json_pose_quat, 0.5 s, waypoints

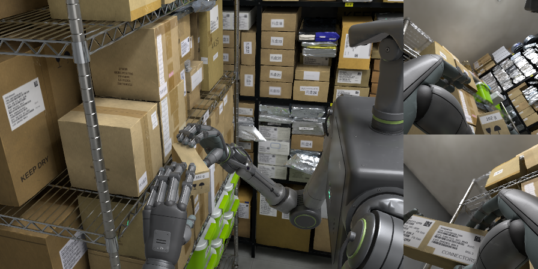R 493 -117 1274, 44 90 1, -2 0 100, 62, tips 18 15 148, 25 95 149, 4 95 149, -15 95 145, -33 92 130. L 453 77 1286, -7 -100 1, 0 -1 -100, 114, tips 18 13 147, 25 -124 148, 5 -125 149, -15 -125 145, -33 -123 122. Camera 253 832 1821, 19 -87 -44, -98 -20 -3
{"right": {"position": [0.493, -0.117, 1.274], "rotation": [0.167, 0.155, 0.687, 0.690], "gripper": 0.062, "thumb": [0.018, 0.015, 0.148], "index": [0.025, 0.095, 0.149], "middle": [0.004, 0.095, 0.149], "ring": [-0.015, 0.095, 0.145], "little": [-0.033, 0.092, 0.130]}, "left": {"position": [0.453, 0.077, 1.286], "rotation": [0.026, -0.023, -0.705, 0.709], "gripper": 0.114, "thumb": [0.018, 0.013, 0.147], "index": [0.025, -0.124, 0.148], "middle": [0.005, -0.125, 0.149], "ring": [-0.015, -0.125, 0.145], "little": [-0.033, -0.123, 0.122]}}

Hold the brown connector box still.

{"right": {"position": [0.492, -0.089, 1.286], "rotation": [0.155, 0.153, 0.689, 0.691], "gripper": 0.048, "thumb": [0.020, 0.034, 0.146], "index": [0.025, 0.085, 0.148], "middle": [0.004, 0.090, 0.149], "ring": [-0.015, 0.093, 0.145]}, "left": {"position": [0.453, 0.078, 1.286], "rotation": [0.026, -0.023, -0.705, 0.708]}}
